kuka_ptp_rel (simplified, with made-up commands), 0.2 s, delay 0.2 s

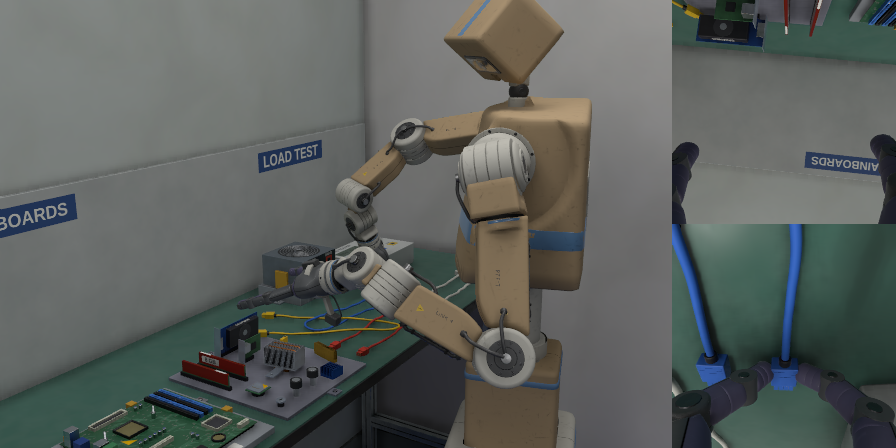R joints 84 18 -131 66 -71 5 165, 388 -379 17, -16 -37 -91, 92 -40 0, 15, tips 0 -16 145, 0 16 146. L joints -13 20 17 136 -45 -35 -36, 429 268 232, 90 -30 -30, 27 95 -14, 126, tips 0 75 146, 0 -74 147. Torso joints 577. Base. Camera -122 1465 689, 32 -91 -25, -95 -33 -2

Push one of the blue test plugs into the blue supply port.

R: PTP_REL {A1 3.47, A2 1.92, A3 1.42, A4 6.14, A5 -2.18, A6 -1.03, A7 0.15}
R: GRIP(0.0)
